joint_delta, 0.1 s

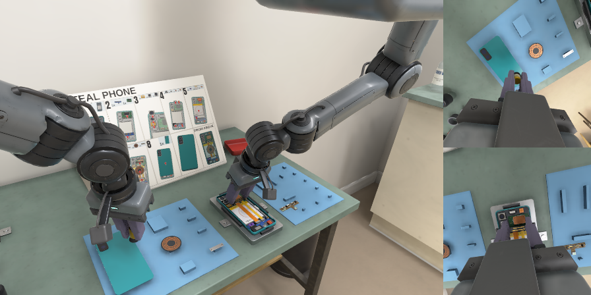R joints 17 27 -89 99 14 -72 76, 274 -41 35, 37 0 -93, -1 -100 0, 35. L joints 16 71 -78 123 -22 -40 60, 225 256 101, 19 -19 -96, -70 -71 0, 14. Torso joints 617. Base. Camera -221 378 521, 71 -52 -47, -57 -82 4

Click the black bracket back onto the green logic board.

R500498499496500503501515 L500501500501500500500486
